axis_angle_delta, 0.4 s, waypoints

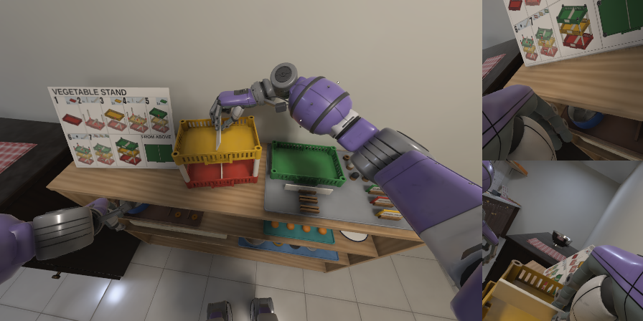R 519 31 210, -5 46 -89, 10 89 45, 0, tips 14 39 124, 22 52 126, 6 54 125, -10 43 55. L 305 345 42, 0 0 -100, -77 -64 0, 26, tips 15 -26 124, 24 -67 125, 6 -67 126, -10 -40 66. Base. Head -4 50. Camera 106 -6 529, 64 -5 -76, -7 -100 0

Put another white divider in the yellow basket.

right position: 0.2 0.0 -0.4; rotation: -0.07 -1.00 0.01 1.5; gripper: 0.0; thumb: 0.4 1.9 -0.8; index: -0.2 -1.3 -0.6; middle: 0.0 -0.8 -0.4; ring: 0.0 0.0 0.0
left position: 0.0 0.0 0.0; rotation: 0.40 0.20 -0.90 0.9; gripper: 2.6; thumb: 0.0 0.0 0.0; index: 0.0 0.1 0.0; middle: 0.0 0.0 0.0; ring: 0.0 0.0 0.0
base: 0.0 0.0 0.0
head: 0.1 -0.1
